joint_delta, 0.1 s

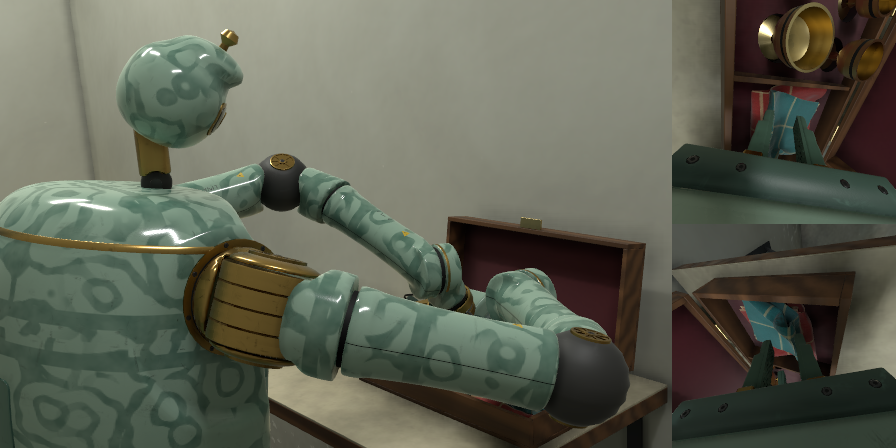R joints 78 46 -78 104 80 -66 -17, 582 -142 71, 44 37 -82, -88 -1 -48, 28. L joints 111 -6 -121 77 96 -69 21, 582 -62 71, 48 0 -88, 88 -1 48, 26. Torso joints 261. Base. Camera -310 -915 586, 58 79 -21, 79 -60 -8

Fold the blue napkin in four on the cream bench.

R510520504528514486511502 L521509506531509489517501 B500500500
